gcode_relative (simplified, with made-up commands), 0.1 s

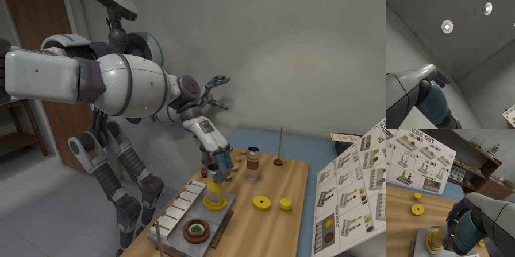R 645 -194 161, 0 2 -100, 88 -47 0, 35, tips 22 29 153, 34 85 154, 9 85 154. L 477 313 250, 100 -1 -2, -1 9 -100, 119, tips 21 14 152, 30 -130 154, 6 -130 154. Base. Camera 876 -690 543, -47 79 -40, 87 49 -5

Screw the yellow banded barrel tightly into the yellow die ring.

T1 G91 G1 X0.0 Y0.0 Z0.0 A0.1 B-0.1 C-9.7 S20.6
